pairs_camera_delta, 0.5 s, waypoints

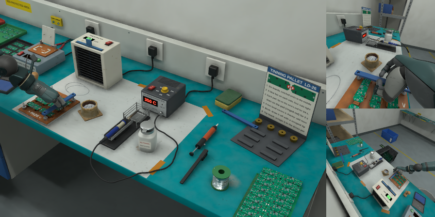R -378 -18 1493, 28 42 86, 76 44 -47, 3, tips 17 33 106, 18 58 108, 7 45 65. Base. Camera 917, 0 -80 -60

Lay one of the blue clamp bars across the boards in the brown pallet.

position x=-1 y=+5 z=+4 rotation rx=-0.1 ry=+0.0 rz=+0.0 grip=-3 thumb thumb_x=-1 thumb_y=+2 thumb_z=-1 index index_x=+1 index_y=-3 index_z=-2 middle middle_x=+0 middle_y=+0 middle_z=-1 | base forward=+0 left=+0 turn_left=+0.0
